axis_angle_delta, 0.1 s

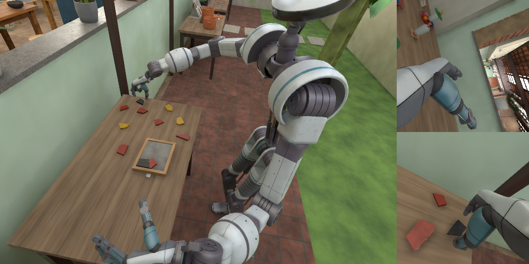R 677 -566 65, 1 2 -100, 92 -38 0, 48, tips 21 11 154, 22 104 155, 9 54 93. L 607 476 346, 59 -80 13, -80 -54 27, 119, tips 21 13 152, 30 -130 154, 6 -130 154. Base. Camera 474 748 949, -14 -72 -68, -99 11 9

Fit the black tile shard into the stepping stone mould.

right position: 0.3 -1.1 -1.6; rotation: -0.94 -0.30 0.18 1.2; gripper: 4.8; thumb: 0.1 0.1 0.0; index: 0.0 -0.1 0.0; middle: 0.0 0.0 0.0
left position: 0.0 0.0 0.1; rotation: 0.12 -0.98 -0.16 0.1
base: 0.0 0.0 0.0
